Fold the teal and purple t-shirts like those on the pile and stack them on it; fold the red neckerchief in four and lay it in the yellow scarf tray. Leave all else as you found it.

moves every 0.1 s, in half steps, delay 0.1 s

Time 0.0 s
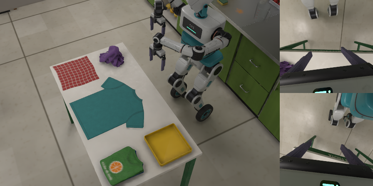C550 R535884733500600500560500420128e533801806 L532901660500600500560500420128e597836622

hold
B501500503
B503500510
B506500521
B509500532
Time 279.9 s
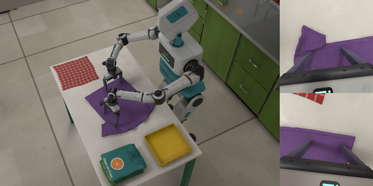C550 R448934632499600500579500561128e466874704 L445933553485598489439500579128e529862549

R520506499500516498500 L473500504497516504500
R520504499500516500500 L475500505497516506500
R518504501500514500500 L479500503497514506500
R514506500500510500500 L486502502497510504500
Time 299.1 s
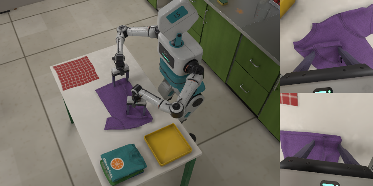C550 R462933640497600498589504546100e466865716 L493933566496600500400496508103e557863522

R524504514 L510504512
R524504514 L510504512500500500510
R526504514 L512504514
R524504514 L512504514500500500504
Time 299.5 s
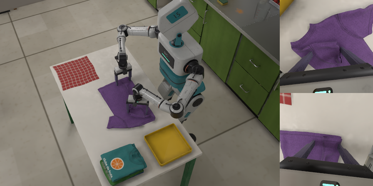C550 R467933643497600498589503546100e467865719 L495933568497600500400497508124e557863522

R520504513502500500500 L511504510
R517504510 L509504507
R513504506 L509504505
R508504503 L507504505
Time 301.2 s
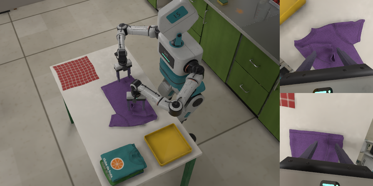C550 R466924643500600500589500545076e466862719 L491922567498600501400498495090e554859523

R433490470 L426488455500476498500
R431492470500500502489 L425492457500478500485e455484530
R433494472 L427494457498478500500
R437500473500500502492e493488465 L431500458498478502491
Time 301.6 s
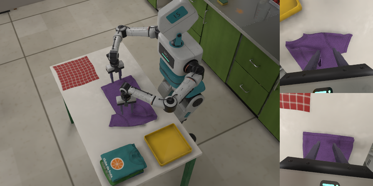C550 R452921637500600500589500546055e464861712 L475919557500600501403500478058e546856529

R439504473 L433510460500480502500
R441510476500500502492 L433518462500480502490
R441518476 L434524464498480502500
R448522479498500502495 L442528470498482502494
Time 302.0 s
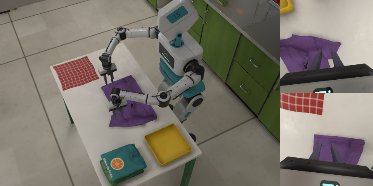C550 R438923631500600500589500546039e463859703 L460921549501600501407501462038e536855538

R462524483 L455532475498486502500
R475524488 L468530483498492502500
R485522492 L479528489
R492516497 L489520494
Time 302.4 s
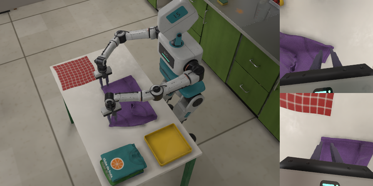C550 R431928628500600499589500546034e463861697 L452928544501600501411501454032e526857553

L494510497
hold
R500500500
hold
R500510500 L498508500
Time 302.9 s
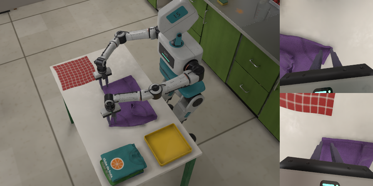C550 R430929628500600499589501546034e463862696 L451930544500600501411500454032e525858556

R504526503502502498500 L498524500
R503528505 L498528500498500500500
R502514502
R500502500500500502497 L500502502500502502497
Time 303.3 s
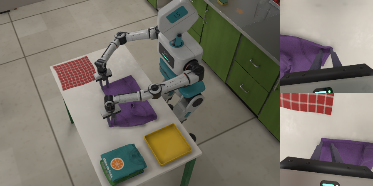C550 R430934628500600500589499545034e463864695 L450934544500600500411500454032e524859558

R500502500500500500496
R500502500500500500508 L500502500500500500500
L500500500500498500509
L500500500
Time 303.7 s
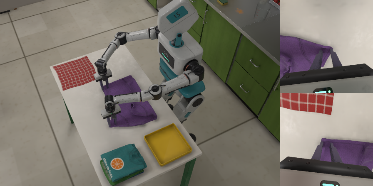C550 R431934628500600500589500545030e463864696 L450934544499600500411499455029e525860557

hold
hold
hold
hold
L500502500500502498500
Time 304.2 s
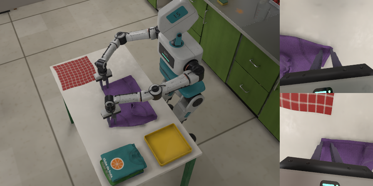C550 R431934628500600500589500545032e463864696 L450934544499600500411499454031e525860556

R502504500500498500500 L500504502
L500506502
R500504502 L502508500
R500506502 L502508500
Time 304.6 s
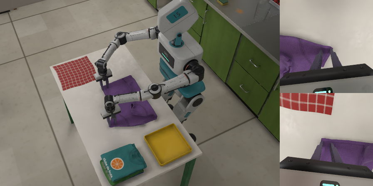C550 R431934628500600500589500546032e463864696 L450934544500600500411500455031e524860558

hold
R500508500
L500510500
R502508502500500498496 L502510500502500498495
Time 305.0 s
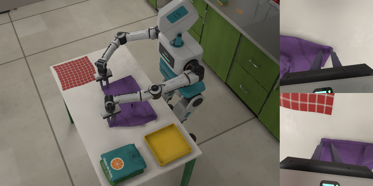C550 R431934628500600500589500546032e463864696 L450934544500600500411499455031e524860558

R504508503 L504510503
R504508503502500500490 L506508503500500498490
R505508505 L508508503
R507508505500500500490 L508510503500500500495
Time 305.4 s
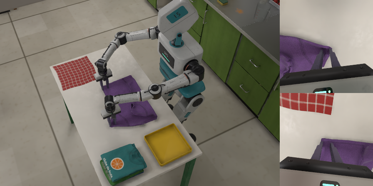C550 R431934628500600500589500546030e463864696 L451934544500600500411500455022e524860557

R506508503500500498496 L508510503
R506508503500500498492 L508510503500500498495
R506508503 L508510503
R505508505500500500494 L508510503500500498494
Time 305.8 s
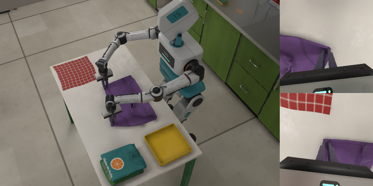C550 R432934629500600500589500546012e463864697 L452934545499600500411499455012e526861553

R509508505502500500494 L512510504502500498494
R509510505 L512510502
L508510501500500498500
hold
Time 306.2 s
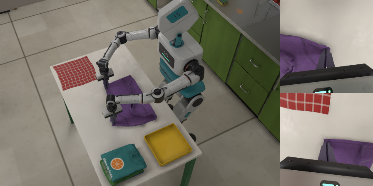C550 R433934629499600500589501546004e463865698 L453934546499600500411500455004e528861550

R502508502
hold
hold
R502506502500500498500 L506502501
R504502503 L508492501500498498500
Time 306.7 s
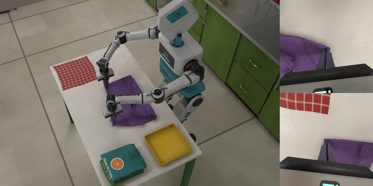C550 R434934629499600500589501546004e463865699 L453934546500600500411500455004e528861550

R505496505498502502500 L508480503500498500500
R505490505497502506500 L511466506498500502495
R506482503497500508500 L517456508497500504500
R508478503497500510500 L521452511
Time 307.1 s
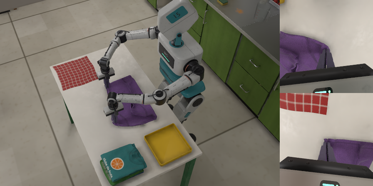C550 R435932630497600498589503545004e463864701 L456929547499600499411499455004e531860546

R510480503495500509500 L528454514500500502500
R511480506495500507500 L532456517499500504500
R513482508495500507500 L538458519497500504500
R515484508495500509500 L539462522498500502500e529482470
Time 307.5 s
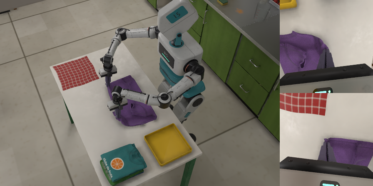C550 R437928631490599495589511545004e464863707 L462918550495600497411495455002e537857537

R517486508497500510500 L543466522500500502500
R517486508497500508500 L545472525500500502500
R517490508495500507500 L549478525499500504500
R517492510495500509500 L549484527
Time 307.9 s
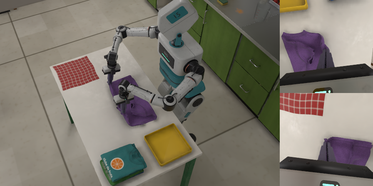C550 R441924633483598491588519544004e464862712 L472911555493600496411491455002e544854530

R519496511497500510500 L551490527500500502500
R519498509497500510500 L551496527498500502500
R521502509495500507500 L551502525497500504500
R519502511495500507500 L551508525
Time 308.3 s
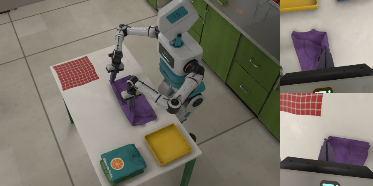C550 R445924635475596488586527543004e466862718 L483909561489599494412488455002e551854525

R517504508495500509500 L549514525500500502500e526502486
R517508508495500509500 L547520525497500504500
R517510508497500510500 L543524524
R515512508497500510500 L541530522500500502500
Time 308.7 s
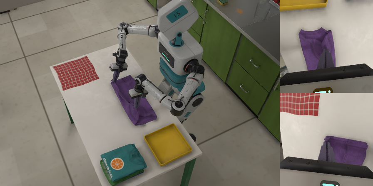C550 R449925637469594484584535542004e468863723 L494913566486599492412484455002e557855521

R513514508495500509500 L538534519499500504500
R513514508495500509500 L534536519497500504500
R511514506495500507500 L530540516497500504500
R510516503497500508500 L525540512
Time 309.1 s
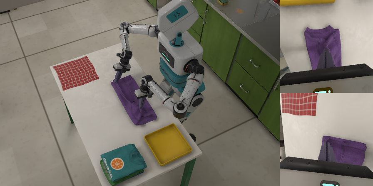C550 R452928639462590481581543541004e469865726 L502920571484598491413481455002e561859520

R508514503497500508500 L519536509500500502500
R506512503497500508500 L513530508499500504500
R504510503497500506500 L507524505
R502508500 L504516501498500502500
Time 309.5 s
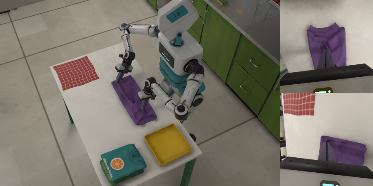C550 R453931640457588479578548539004e471867728 L505928573481598491413479455002e564863519

L502508500
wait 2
R500500500
hold
R500500500500500500506 L500500500500500500510
R500500500505500491500 L500500500503500496507
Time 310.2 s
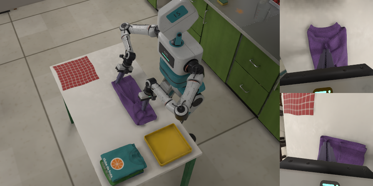C550 R453931640457587478578549539004e471868728 L506929573481598490413478455002e564865519

R500498500511500479514 L498498500505502491515
R500496498514498474500 L498498500506502487500
R502496500514500472508 L502500500508500487523
R504498503514500472500 L504500503508500487500
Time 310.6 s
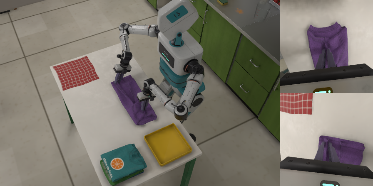C550 R453931639468593484583536543018e469866725 L506929573487599493412485456017e563864520

R506500503514500472506 L506500503506500487506
R511502506514500472500 L509500505506500487500
R517502508514500474504 L515500508508500489504
R525502512514500476500 L525502512505500491500
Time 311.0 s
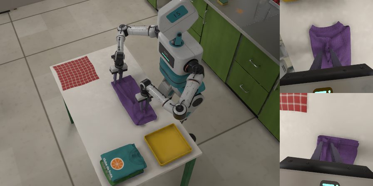C550 R455931640490599494589512545032e467864719 L507929573497600498411497455031e561864520

R530504516511500479500 L530502514503500492500
R536504519506500489500 L536502519503500494500
R539504522 L538502519
R541502522 L542502520
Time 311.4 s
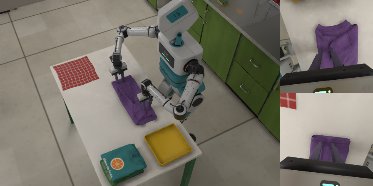C550 R461931643504600502589495545036e466865717 L513929577503600502411503455035e562865520

R538500519500500500504 L540502520500500500504
R533492513500500502500 L530494516498500502500
R525480506499500504520 L521480507498500502520
R516464490497500506500e495482493 L505464493499500504500
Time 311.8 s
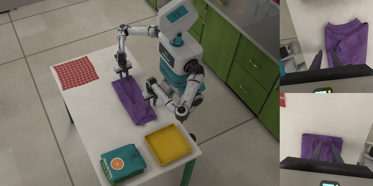C550 R470931647503600502589496545036e468865721 L522929581502600501411502455040e564866519

R508454471497500506540e487476476 L489458474499500504524
R505460448497500504527 L472466456
R505474438500500500500 L463478446
R502486458 L475488462
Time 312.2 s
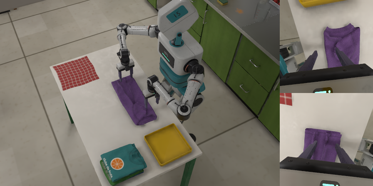C550 R472922641499600499589501545080e465861716 L520921576500600500411500455079e567862517

hold
R500500500
hold
hold
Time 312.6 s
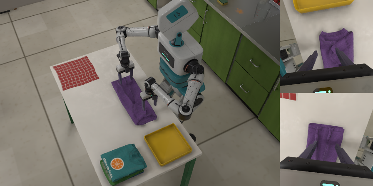C550 R472921636500600500589500545080e464861710 L517920571500600501411500455079e569860517

hold
hold
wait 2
R485500490500500498487 L494502487500500500510
R471500480503500494463 L486504472500500500528
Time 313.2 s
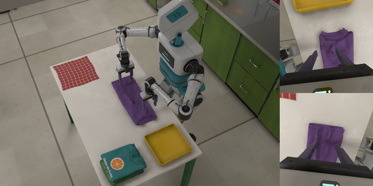C550 R472921636500600500589500545080e464861710 L516920571500600500411500455079e568860517

R459502472505500491500 L478508458500498500500
R452504467505500491460 L476510452498498500540e511494495
R452508465506500489460 L478516453498500500540e508494497
R456514468506500489461 L480522459500500500540
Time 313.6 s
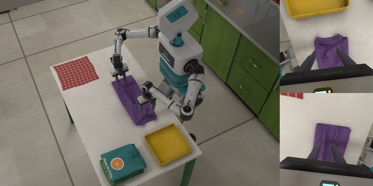C550 R463921629507600504589492545035e463861703 L512922561500600500411500454098e571860516

R463528473505500491500 L484534468
R471544480505500493500 L489546476
R484546488503500496500 L494544487
R495538495 L499534496
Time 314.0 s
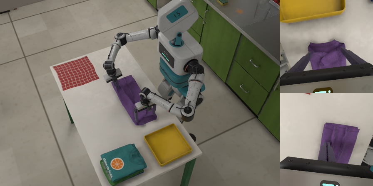C550 R455929624515598508588482545004e463863692 L509930555501600500411501454128e572862516

R500522500 L500516500
hold
R500502500500500500497
hold
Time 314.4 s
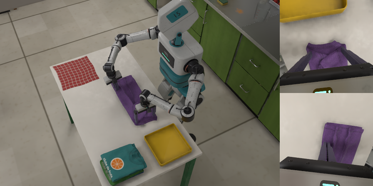C550 R455932624515599508588483545004e464865691 L509933555500600500411500454128e573864516

R500500500
R500500500500500500509
hold
hold
L500502500
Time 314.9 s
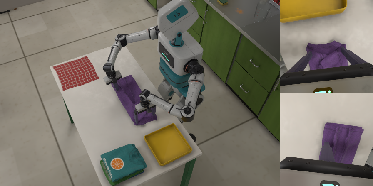C550 R455932624515598508588483545000e464866691 L509933555500600500411500454128e573864516

R500502502 L498504500
R502504502
hold
R500502500
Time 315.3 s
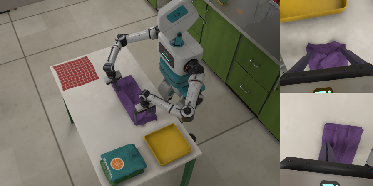C550 R455933624515599508588483545003e464866691 L508933555500600500411500454128e573864516

R500504500 L500504500
R504504503498500502513
R509502505497500504500
R513502506497500506527
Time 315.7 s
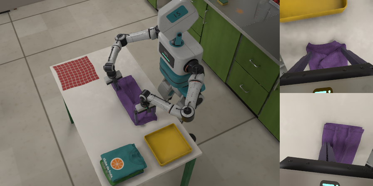C550 R456933624514599507588484545003e464866692 L508933555500600500411500454128e573864516

R513504506495500509500
R513506508495502509514
R515504508497500506500
R513504508497500504514
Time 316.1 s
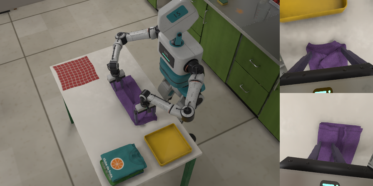C550 R459933626507600503589492545044e464866697 L508933555500600500411500454128e573864516

R515504508499500504500
R513504508500500500510
R513500506503500492500
R513500508505500491516
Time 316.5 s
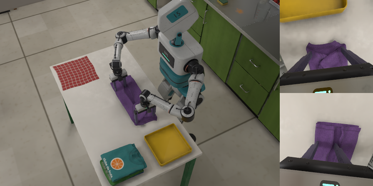C550 R462933627506600502589494545068e464867700 L508933555500600500411500454128e573864516

R515500508505500491500 L500504500
R515502508503500494518
R519504511502500498500
R519506511500500502516
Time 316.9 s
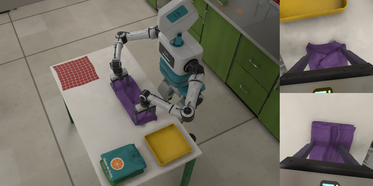C550 R465932629509599504589490545102e464867700 L508933555500600500411500454128e573864516

R521504511500500502500
R517506508499502504510
R513506506497500504500
R509508505497500506500
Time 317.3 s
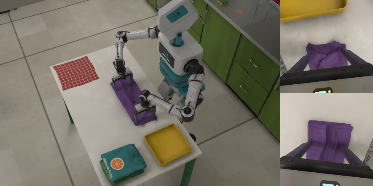C550 R468932630505600503589494545128e464867703 L508933555500600500411500454128e573864516

R506508503497500506500
R504506503497500506500
hold
R500504500500500500500
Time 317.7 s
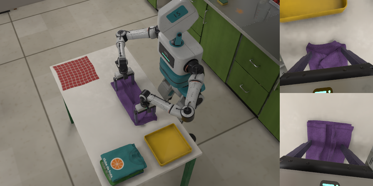C550 R469933631500600500589500545128e465868706 L508933555500600500411500454128e573864516

R500502500500500500500
R500502500
hold
hold
hold
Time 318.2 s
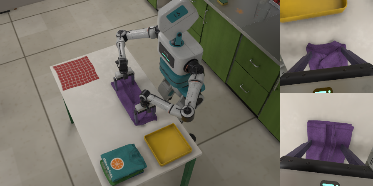C550 R469933631500600500589500545128e465868706 L508933555500600500411500454128e573864516

L498504500500502500500
R504504503500502500500 L496504499500504500500
R508504503500506500500 L492504497500506502500
R511502506500510498500 L487504494500510502500
R515502508502512498500 L481504491500512500500
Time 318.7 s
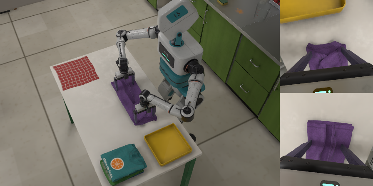C550 R470933631500600500590501543128e465868706 L508933555500600500410500457128e572864516

R521504509502514500500 L475504488500516500500
R525504510500518500500 L471504488500518500500
R527504510500520498500 L469502490498520500500
R529504510502522498500 L469504490498520502500
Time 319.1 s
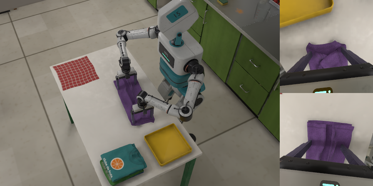C550 R474933633499600500594501533128e465869708 L503933553500600500406500467128e569864517

R529504510502522498500 L467504491500520502500
R531504508502520498500 L467504491500522500500
R529504506502520500500 L467504493498522500500
R531504506502522500500 L466504495498520502500
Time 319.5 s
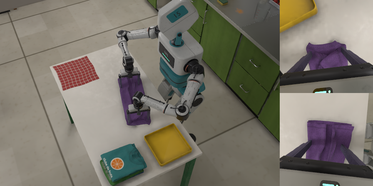C550 R480933635500600501598500518128e466870708 L496934551500600500402500483128e564864519

R532504504502522498500 L466504497500520502500
R530504502502520498500 L466504499500522500500
R530504502502520498500 L465504501498522500500
R530504502502522498500 L465504501498522502500
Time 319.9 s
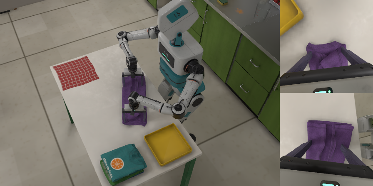C550 R486933636500600502600500502128e466872707 L489934550500600499400500498128e558864522

R532502501504522499500 L465504501498522502500
R533504499504522499500 L465504503498520500500
R531504496502520498500 L465504505500520500500
R531502496502520498500 L467504507500522502500
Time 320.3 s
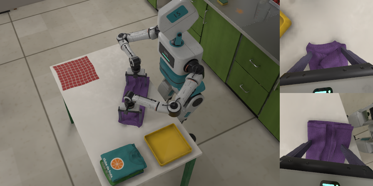C550 R493933636500600504599500486128e466874703 L482933551500600498401500514128e552863526

R531504494504522499500 L466504509498522502500
R531504494505522497500 L466504509498522502500
R529502492503522496500 L468504512498520502500
R529502492502520498500 L468504514498520502500
